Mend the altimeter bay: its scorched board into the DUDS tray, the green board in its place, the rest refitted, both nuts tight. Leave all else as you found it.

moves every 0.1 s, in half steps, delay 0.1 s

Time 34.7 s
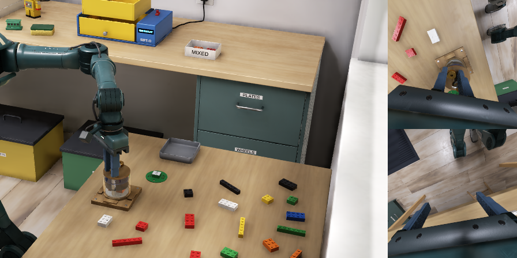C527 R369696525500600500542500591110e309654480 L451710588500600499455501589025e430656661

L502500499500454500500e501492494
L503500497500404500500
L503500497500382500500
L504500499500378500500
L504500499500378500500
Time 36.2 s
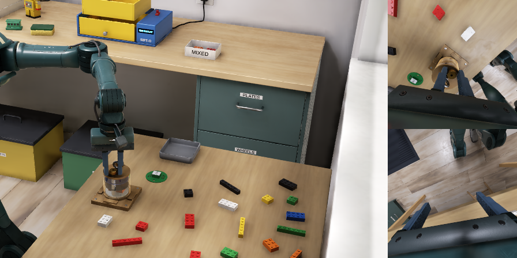C527 R369696524500600500542500591110e309653480 L452710587500600500400500505026e430655659

L497500503500622500500
L497500503501622502500
L497500503501614502500
L498500501500572500500
L498500501500520500475
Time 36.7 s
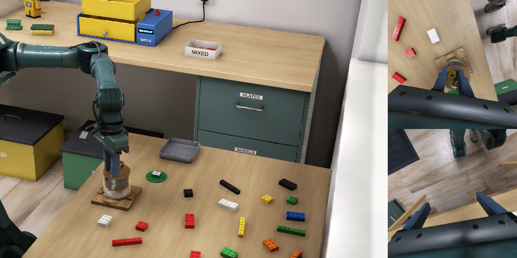C527 R369696525500600500542500591110e309653480 L451710588500600500455500589026e430656660

L500500500500456500500
L503500497500406500500
L503500497500382500500
L503500497500378500500
L504498499499378498500
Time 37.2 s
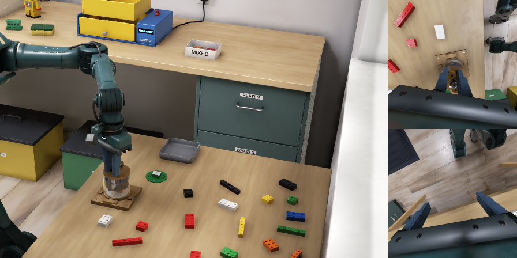C527 R369696524500600500542500591110e309653480 L452710587500600500411500546021e430656659

L506496501499378498500e500490497
L506494501500378500500
L504494502500386500500
L501496502500426500500
hold
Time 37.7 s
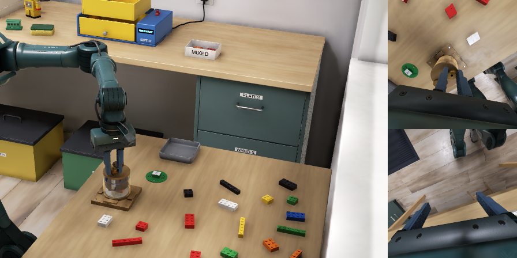C527 R369696525500600500542500591110e309653480 L453709587500600500416500446021e430654659

hold
L500500500500500500500
L500498500
L500492500
L499486498500504500500
L488480489500518500500
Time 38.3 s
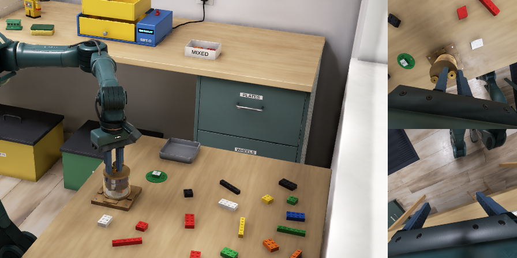C527 R369696525500600500542500591110e309653480 L453708588500600500419500441021e429654659

L476482476500536500500
L461504462500550500500
L452532454500560500500
L450556453500566500500
L455572460500570500500
